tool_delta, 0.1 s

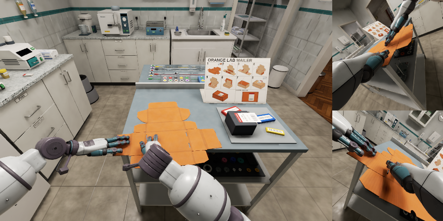R -61 630 412, -1 100 8, -5 -8 100, 36, tips 72 128 91, 37 177 119, 7 192 123. L -287 646 446, 17 97 15, -77 23 -60, 35, tips 73 -128 92, 38 -177 120, 6 -189 126. Base. Head 0 38. Camera 1457, 0 62 79, 100 0 0

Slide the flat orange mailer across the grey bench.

R504495502502500504498t500500500i500500500m500497504 L495501505496503504496t500500500i500500500m498506507 B500500500
